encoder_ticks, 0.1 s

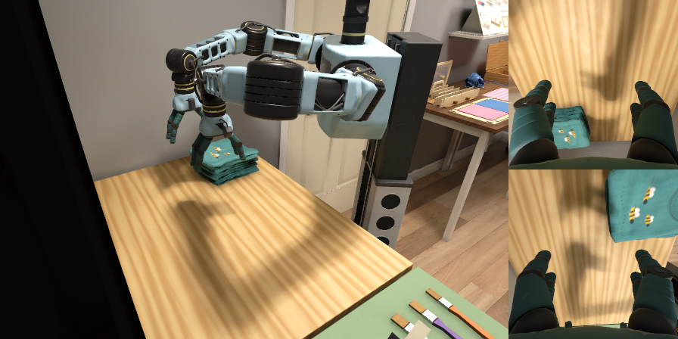R joints 101 3 -104 64 -73 84 23, 522 17 228, -2 -1 -100, -82 -58 2, 112, tips 19 -66 131, 19 66 131, -19 66 131, -19 -67 131. L joints 113 51 -113 119 101 -78 -84, 407 171 220, -1 -2 -100, 85 53 -2, 112, tips 18 66 131, 19 -66 131, -19 -66 131, -19 66 131. Torso joints 721. Base. Camera 244 971 651, 7 -86 -50, -100 -8 0
3201,2088,866,2777,1214,3008,2308,112,19,-66,131,19,66,131,-19,66,131,-19,-67,131,3330,2629,766,3407,3197,1158,1097,112,18,66,131,19,-66,131,-19,-66,131,-19,66,131,721,0,0,2048

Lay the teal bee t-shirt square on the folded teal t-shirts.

3210,2066,874,2773,1216,3007,2339,112,19,-66,131,19,66,131,-19,66,131,-19,-66,131,3349,2696,763,3444,3187,1128,1053,112,18,66,131,19,-66,131,-19,-66,131,-19,66,131,721,0,0,2048
